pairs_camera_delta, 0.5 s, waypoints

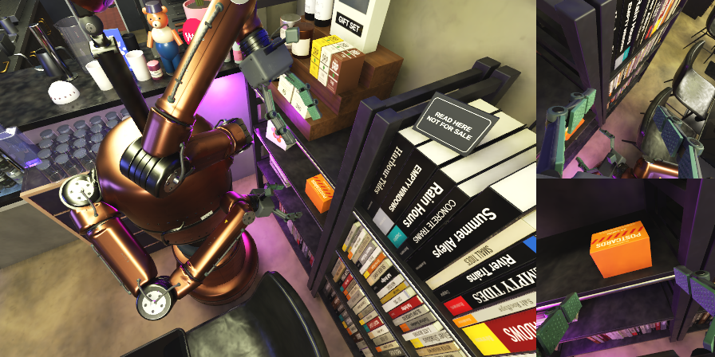R 94 88 1018, 80 0 60, 44 69 -57, 138. L 78 -124 583, 54 78 33, -63 63 -46, 95. Camera 1741, -4 -62 -78

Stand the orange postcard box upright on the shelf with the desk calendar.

done
